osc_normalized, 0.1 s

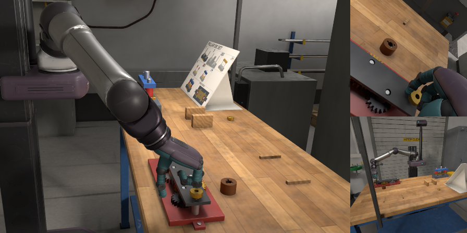R 351 -621 68, 0 1 -100, 100 1 0, 39, tips 14 8 125, 21 82 126, 6 43 74, -10 40 66, -21 39 60. Base. Camera 180 -1254 447, 22 92 -31, 97 -22 4

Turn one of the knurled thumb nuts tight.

[-0.012, -0.029, -0.004, 0.000, 0.000, 0.000, 0.07, 0.000, 0.000, 0.000, -0.005, 0.008, -0.002, 0.000, 0.000, 0.000, 0.000, 0.000, 0.000, 0.000, 0.000, 0.000, 0.000, 0.000, 0.000]
